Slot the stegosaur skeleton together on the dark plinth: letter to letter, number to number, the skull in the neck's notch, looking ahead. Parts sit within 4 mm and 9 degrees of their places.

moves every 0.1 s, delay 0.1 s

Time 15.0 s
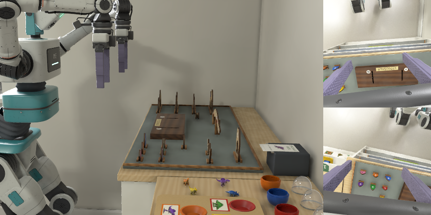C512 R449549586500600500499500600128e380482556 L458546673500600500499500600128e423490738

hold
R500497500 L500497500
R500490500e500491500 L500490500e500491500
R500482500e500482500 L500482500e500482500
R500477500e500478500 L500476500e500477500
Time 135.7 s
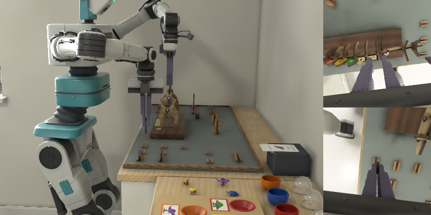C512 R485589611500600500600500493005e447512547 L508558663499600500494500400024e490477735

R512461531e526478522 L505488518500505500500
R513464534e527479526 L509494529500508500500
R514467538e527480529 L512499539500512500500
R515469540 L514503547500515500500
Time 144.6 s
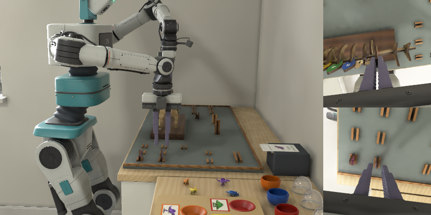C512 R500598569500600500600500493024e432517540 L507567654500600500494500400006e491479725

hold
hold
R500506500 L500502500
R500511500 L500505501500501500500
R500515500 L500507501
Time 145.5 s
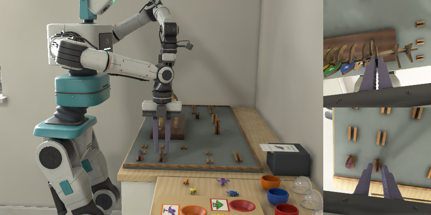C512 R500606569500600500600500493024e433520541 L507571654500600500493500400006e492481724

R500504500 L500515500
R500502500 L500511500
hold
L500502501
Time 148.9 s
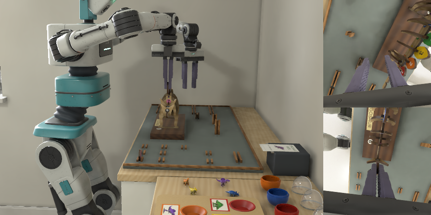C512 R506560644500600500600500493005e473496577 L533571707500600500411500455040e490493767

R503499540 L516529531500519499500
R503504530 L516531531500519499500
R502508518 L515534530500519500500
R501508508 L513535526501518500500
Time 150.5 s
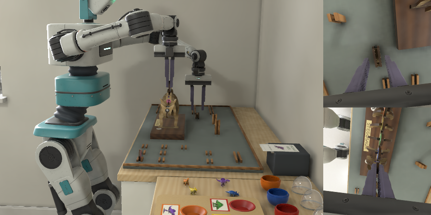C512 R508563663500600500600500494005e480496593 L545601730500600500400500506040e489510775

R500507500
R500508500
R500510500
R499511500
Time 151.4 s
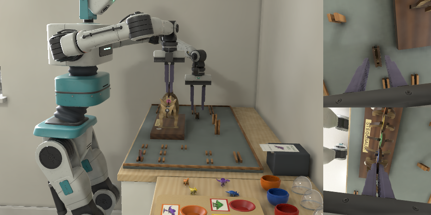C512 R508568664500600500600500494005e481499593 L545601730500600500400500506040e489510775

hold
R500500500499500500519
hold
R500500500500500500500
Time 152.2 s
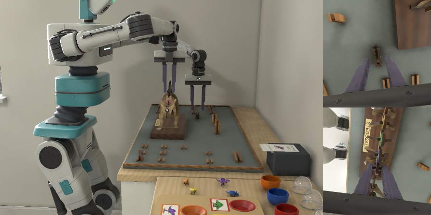C512 R508568663500600500600500494024e481499593 L545601730500600500400500506040e489510775

R500491500
R500484500
R500480500
R499481498
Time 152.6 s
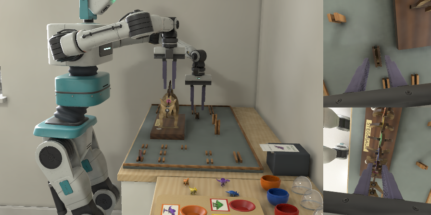C512 R508563663500600500600500493024e480497593 L545601730500600500400500506040e489510775

R498486495
R497493487
R494498478
R491502469e488499471
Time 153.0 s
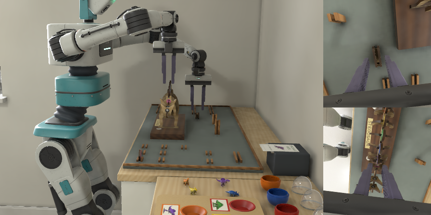C512 R506558658500600500600500494024e478495588 L545601730500600500400500506040e489510775

R489505460
R487509454
R486511451
R486512451
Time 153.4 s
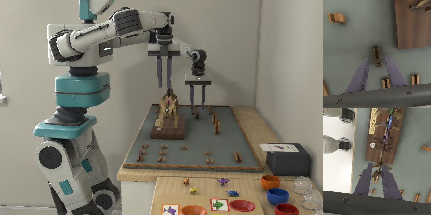C512 R501561641501600500600499494024e472496575 L545601730500600500400500506040e489510775

R486513451
R486515451
R486516452e465512466
R486517452e463511470
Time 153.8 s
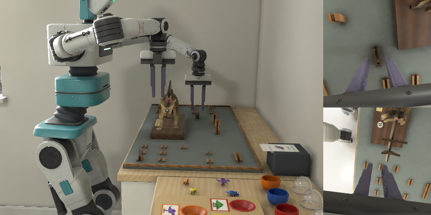C512 R495567620500600501600500494024e458502557 L545601730500600500400500506040e489510776

R486517453e461513472
R487519453e461516476
R487520453e459514479
R487522455
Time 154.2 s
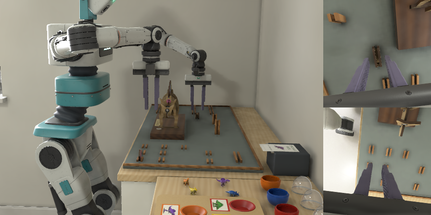C512 R490575599500600501600500494024e441508544 L545601730500600500400500506040e489510775

R488524456
R488527457
R489529460
R491530467
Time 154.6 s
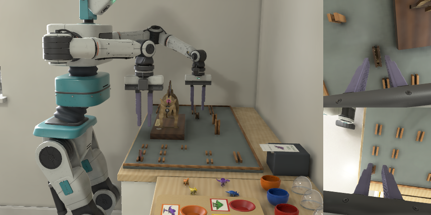C512 R484586580500600500600500494024e424515538 L545601730500600500400500506040e489510776

R493530476
R496525485
R498519493
R500511498
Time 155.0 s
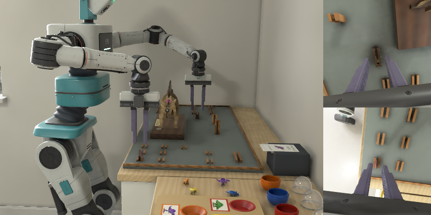C512 R481598571500600500600500494024e416518537 L545601730500600500400500506040e489510776

R500505499
R500501500
hold
hold
hold
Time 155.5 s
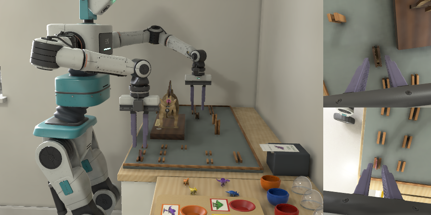C512 R481600570500600500600500494024e415519537 L545601730500600500400500506040e489510775

R500505500 L499505499
R500510500 L499511499
R500514500 L500515500
R500514500 L501515501
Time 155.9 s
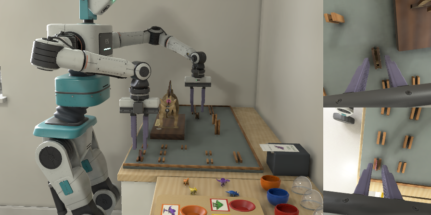C512 R481604570500600500600500494024e416519537 L544605730500600500400500506040e490512775

R501511500 L500513500
R500506500 L500510500
R500503500 L500507500
L500504500
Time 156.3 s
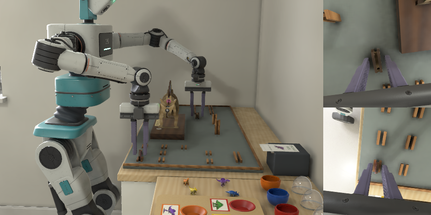C512 R481607570500600500600500494024e417520537 L544610730500600500400500506040e490514774

hold
hold
R500500500500500500476 L500500500500500500460
hold
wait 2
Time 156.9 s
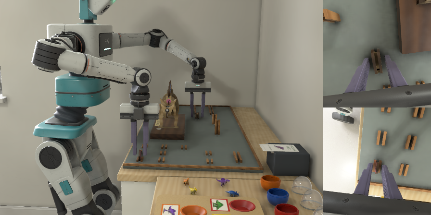C512 R481607570500600500600500494024e417520537 L544610730500600500400500506032e491514774

hold
hold
R500499500 L499499500
R500494500 L499494500
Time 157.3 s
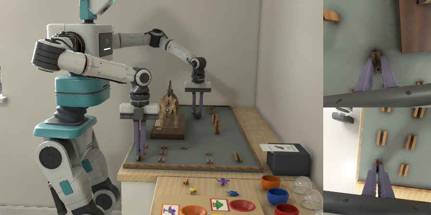C512 R481607570500600500600500494005e417520537 L544610730500600500400500506018e491514774

R500488501 L499487501
R501479504 L496478501500500499500
R502472508 L491471501500500498500
R505467517 L482466502500500496500
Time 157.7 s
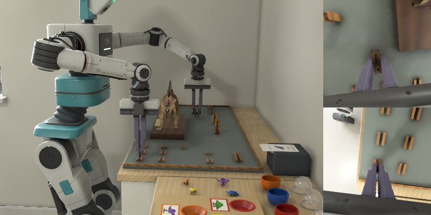C512 R482600572500600500600500494005e416519537 L543603730502600500400502506018e488510778

R508465526e519489503 L473464504500500495500e476480526
R510465533e527486505 L466465505499500495500e471484529
R511468537e531486507 L462469505499500495500e468489529
R512472540 L459476506500500496500
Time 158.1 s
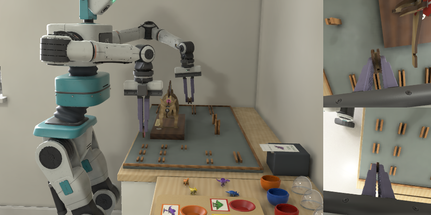C512 R485585583500600500600500494005e427513539 L531588732510599499401510506018e475503790

R513474541 L459483506500500496500
R514476543 L465493505500500497500
R514478544 L473502504500500498500
R514480544 L483508503
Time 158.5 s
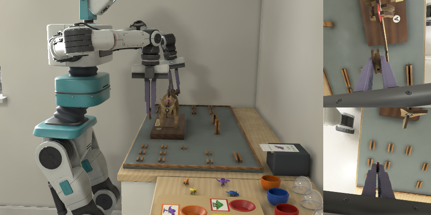C512 R491574602500600500600500494005e445507546 L515582734517599499402517506018e464505799

R514481544e536483526 L492511501
R514482546e535481530 L497508500
R514484546
R514486546
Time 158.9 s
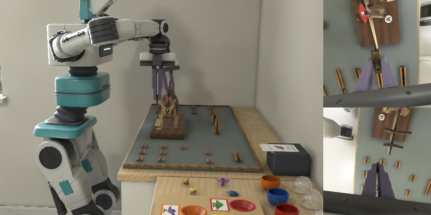C512 R496566619500600499600500493005e457502556 L511585735517599499402517506018e463506800

R515487547
R515490547
R514493545
R512498539
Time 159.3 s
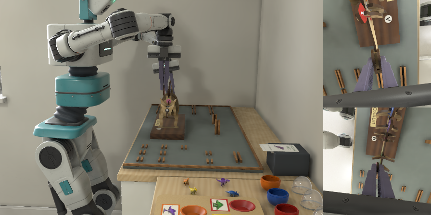C512 R503561640499600499600501494005e470497572 L511585735517599499402517506018e463506800

R510503531
R507507520
R503508510
R501506503
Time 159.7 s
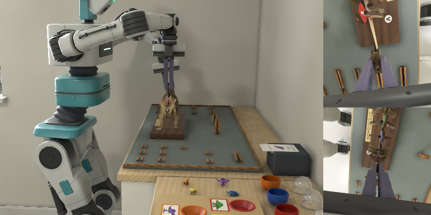C512 R507561654500600500600500494005e477497585 L511585735517599499402517506018e463506800

hold
R500500500
hold
R500500500
R500502500 L500501500
R500505500 L500502500500500499500
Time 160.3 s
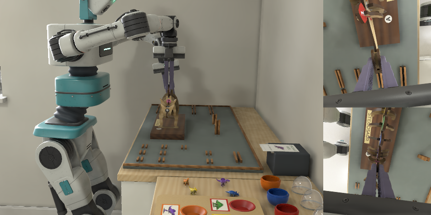C512 R507563654500600500600500494005e477498585 L511585735517599499402517506018e463506800

R500506500 L500502500
R500507500 L500502500
R500507500 L501502500
R500508500e500500500 L501502500
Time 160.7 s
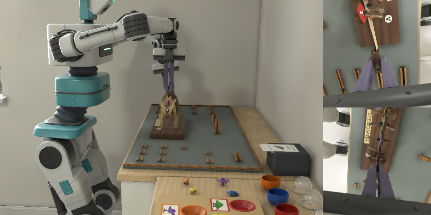C512 R507566654500600500600500494005e478499585 L511586735518598499402518506018e463507800

R500510500 L500503500
R499512500 L500503500
R500509500 L501502500
R500506500 L503501500
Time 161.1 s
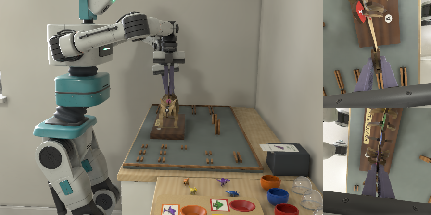C512 R507569655500600500600500493005e478499585 L511587735518598499402518506018e463507800

L503500500
L503501499500500501500
L502502499501500504500
L501503500501500508500
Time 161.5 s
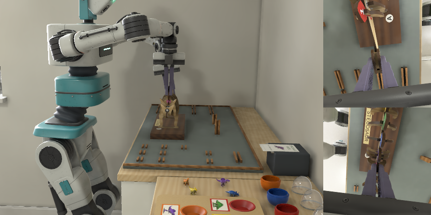C512 R507569655500600500600500493005e478500585 L512588735517599499402517506018e464507799

L500505500500500510500
L499507500500500509500
L499508500501500507500
L500509500
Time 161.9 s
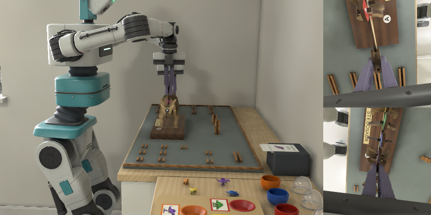C512 R507569655500600500600500494005e478500585 L512590735503600500400503507018e470506795

L500506501500500501500
hold
R500502500 L500502501
R500500500 L500500501
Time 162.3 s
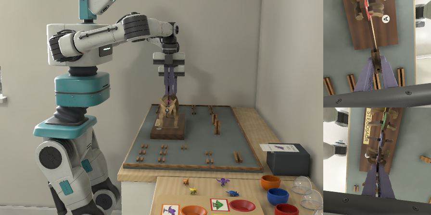C512 R507569655500600500600500494005e478500585 L512591735501600500400501507018e470506795

hold
L500500500
hold
hold
R500500500500500500519 L500500500500500500522
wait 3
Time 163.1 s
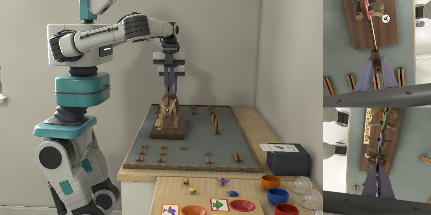C512 R507569655500600500600500494005e478500585 L512591735501600500400501507018e470506795

hold
hold
hold
hold
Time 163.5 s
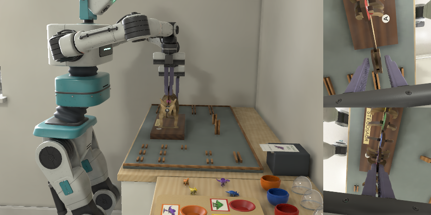C512 R507569655500600500600500494005e478500585 L512591735501600500400501506040e470506795

hold
hold
R500497500 L500497500
R500492500 L500491500e499493499
R501485498 L500482501
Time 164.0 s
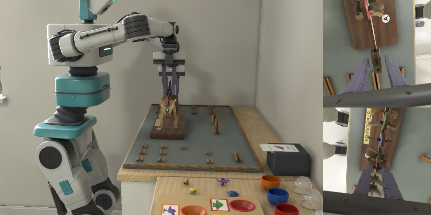C512 R507568655500600500600500494024e478499585 L512590735501600500400501506040e470505795

R504479494 L500473503
R510477485 L498466509
R516480475 L495462519
R521483466 L493462529
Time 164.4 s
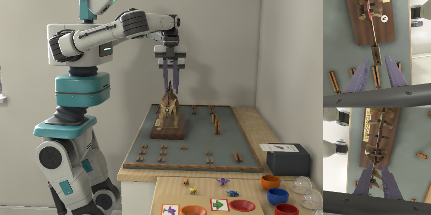C512 R509561651500600500600500494024e476496584 L512580737501600500400501507040e467503797

R525487461 L492467536500500501500
R526492459 L491477537
R527496458 L492486534
R527498458 L494495527501500501484
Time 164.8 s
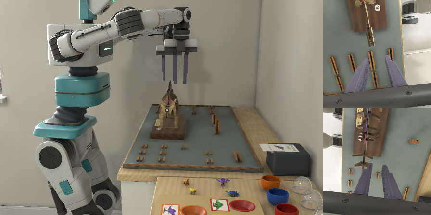C512 R519555635500600500600500494024e473496577 L508566751501600499400501506040e455506804

R527500457 L496503517
R527502458 L498506509
R526504460
R524506464
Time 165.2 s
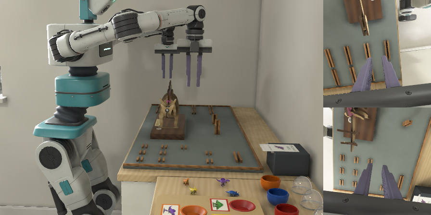C512 R531555617500600501600500494024e471499573 L506566759500600500400500506024e449510807

R520507470
R514508478
R508509486
R505507493
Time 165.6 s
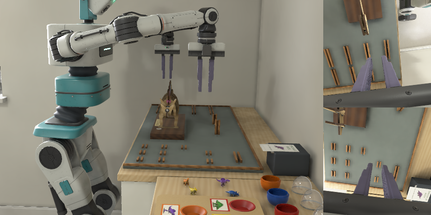C512 R540558604500600501600500494024e472501573 L506566759500600500400500506024e449510807

hold
hold
hold
hold
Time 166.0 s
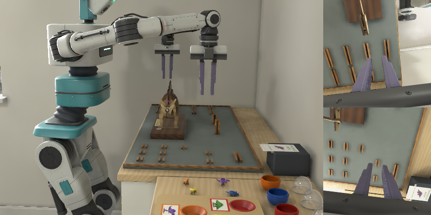C512 R541559602500600500600500494024e472502573 L506566759500600500400500506024e449510807

R500500499
hold
hold
hold
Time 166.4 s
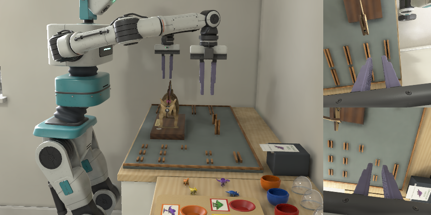C512 R541559601500600500600500494024e472502573 L506566759500600500400500506024e449510807

hold
hold
hold
hold
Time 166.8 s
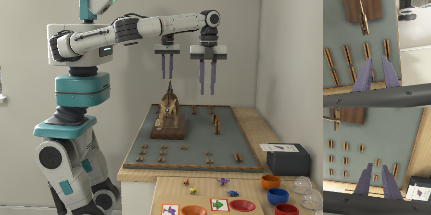C512 R541559601500600500600500494024e472502573 L506566759500600500400500506024e449510807

hold
hold
hold
hold
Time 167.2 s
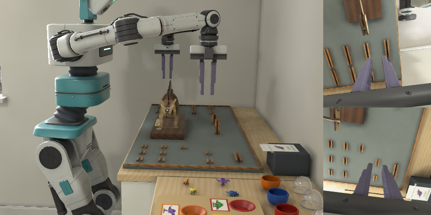C512 R541559602500600500600500494024e472502573 L506566759500600500400500506024e449510807

done
